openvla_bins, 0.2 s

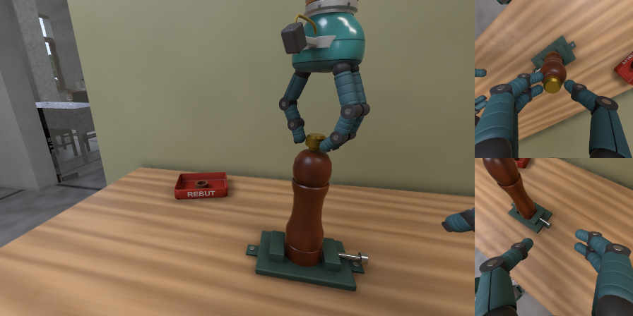R 262 57 233, -27 52 81, 91 -13 39, 66, tips 0 -42 146, 12 41 146, -12 41 146. L 110 -31 313, -1 95 32, -64 -25 73, 32, tips 0 25 145, 12 -24 146, -12 -24 147. Base. Head 20 19. Camera 293, 0 -94 -33

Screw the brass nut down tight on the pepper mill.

128 128 128 128 128 128 134 128 128 128 128 128 128 128 128 128 128 128 128 129 47 101 66 128 128 128 128 128 128 128 128 128 128 128 128 128 128
